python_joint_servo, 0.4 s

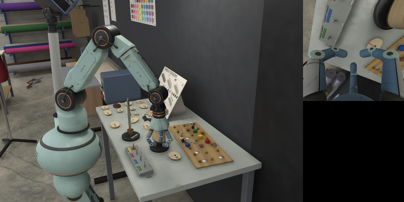R joints 40 29 112 4 37 -42, 350 -294 111, -1 0 -100, 100 -1 -1, 34, tips 0 -25 132, 22 12 133, -22 12 133. Torso joints 321. Base. Camera -77 -1394 782, 32 88 -35, 93 -35 -5
arm.servo_j([0.695, 0.502, 1.953, 0.068, 0.645, -0.740])
arm.gripper.move(0.034)
arm.move_thumb(0.000, -0.025, 0.132)
arm.move_index(0.022, 0.012, 0.133)
arm.move_middle(-0.022, 0.012, 0.133)
torso.move(0.321)
base.move(0.000, 0.000, 0.000)

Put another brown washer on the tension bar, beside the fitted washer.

arm.servo_j([0.622, 0.681, 1.592, 0.050, 0.817, -0.648])
arm.move_index(0.022, 0.011, 0.133)
arm.move_middle(-0.022, 0.012, 0.132)
